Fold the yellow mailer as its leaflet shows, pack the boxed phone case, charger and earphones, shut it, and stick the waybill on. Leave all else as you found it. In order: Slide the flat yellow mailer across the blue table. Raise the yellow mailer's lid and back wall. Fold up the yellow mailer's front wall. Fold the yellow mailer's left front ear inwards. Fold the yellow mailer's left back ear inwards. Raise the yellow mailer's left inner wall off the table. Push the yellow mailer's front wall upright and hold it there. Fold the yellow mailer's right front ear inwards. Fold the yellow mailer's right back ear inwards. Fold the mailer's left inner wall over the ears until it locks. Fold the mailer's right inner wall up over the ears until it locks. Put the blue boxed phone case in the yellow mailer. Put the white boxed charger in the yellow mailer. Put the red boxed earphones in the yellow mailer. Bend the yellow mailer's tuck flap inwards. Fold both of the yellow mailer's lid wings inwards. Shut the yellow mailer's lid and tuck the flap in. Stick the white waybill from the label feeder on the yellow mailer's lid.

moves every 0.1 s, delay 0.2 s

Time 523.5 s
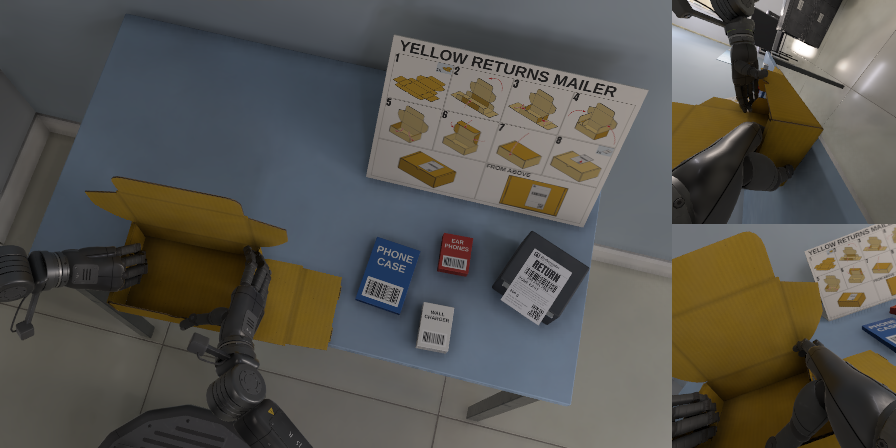C571 R454811324439556555564495577096t515464606i521630607m504630608r487631604l470624584e516803219 L412823336519583552403509522007t516456624i521434624m504434625r487434621l473431609e310779287

L502504496515498502500
L501508497509499502500
L500512498
L500515499
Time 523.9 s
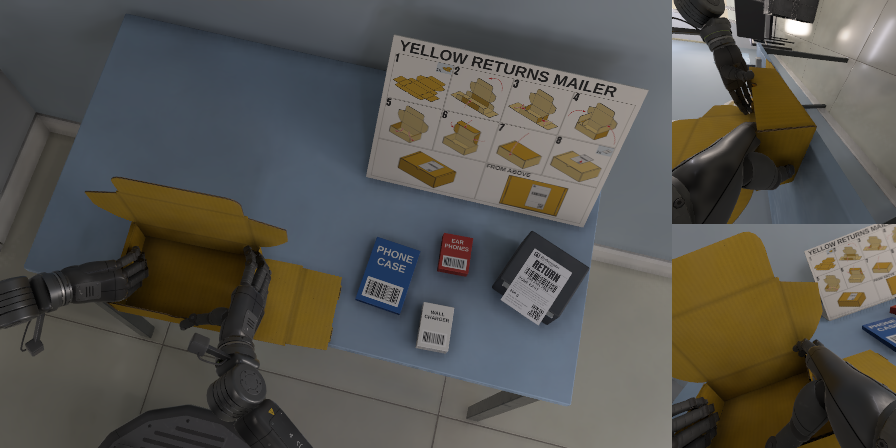C571 R454811324438556555564495577096t515464606i521630607m504630608r487631604l470624584e516803219 L412821335516571569402502520008t517457624i521434624m504434625r487434621l473431609e310785280

L500516499t499490496
L499516500
R501501502500500500500t497502501m485505495r509485507 L500500502500500500500
hold
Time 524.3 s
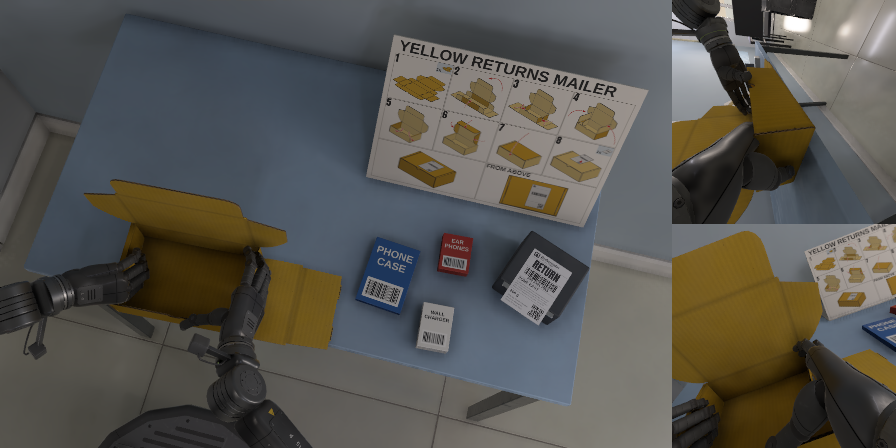C571 R454811324438556555564495577096t515464606i521630607m504630608r487631604l470624584e516803219 L413822335515569571402501519009t516458625i521435624m504435625r488434621l473431609e310786280

R500501502 Li500501500m500501500
hold
Rt497501501m487507494
R499499500 L501503499t500485494i500504499m500503499r500501500l500501500
